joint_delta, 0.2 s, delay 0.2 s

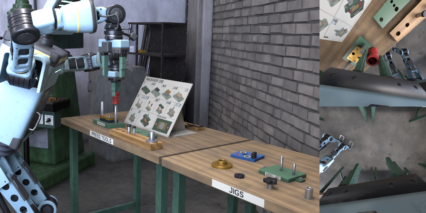R joints 12 125 26 93 124 -97 -30, 429 -455 369, 0 -1 -100, 73 -68 1, 74. L joints 113 56 -75 121 -84 102 -143, 421 254 196, -1 0 -100, -46 -89 0, 33. Torso joints 423. Base. Camera 477 -2015 514, 8 98 -17, 100 -7 2

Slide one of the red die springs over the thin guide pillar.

R500500500500500500499500 L479566507494485496426467 B500500500
